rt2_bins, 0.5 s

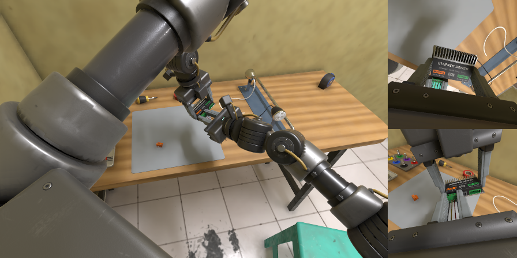R 551 296 148, 31 87 -37, 93 -19 33, 19. L 582 327 149, 30 -16 -94, 93 -18 33, 74. Camera 117 45 611, 57 39 -72, 56 -83 0

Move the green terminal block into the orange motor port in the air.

0 128 130 127 132 128 130 255 128 128 128 128 128 128 105
